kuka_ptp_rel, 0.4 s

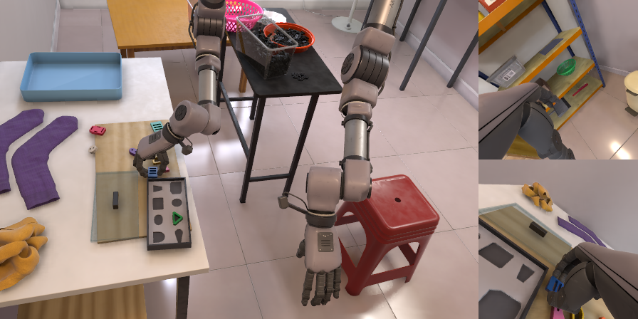R joints -24 2 88 -38 -68 103, 236 -389 27, 0 0 -100, 7 -100 0, 24, tips 15 26 124, 22 65 125, 5 65 125, -11 41 63, -27 38 57. L joints 35 -17 39 153 40 -160, 622 -23 104, 0 0 -100, -100 0 0, 96, tips 15 12 123, 26 -105 124, 5 -106 125, -16 -106 122, -40 -102 103. Torso joints 650. Base. Camera 1082 -308 916, -71 14 -69, 8 99 12

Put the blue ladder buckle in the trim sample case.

R: PTP_REL {A1 3.97, A2 -2.42, A3 2.94, A4 -3.90, A5 -5.12, A6 -3.89}
R: GRIP(9.9)
L: PTP_REL {A1 0.18, A2 0.06, A3 -0.19, A4 0.04, A5 -0.05, A6 0.01}
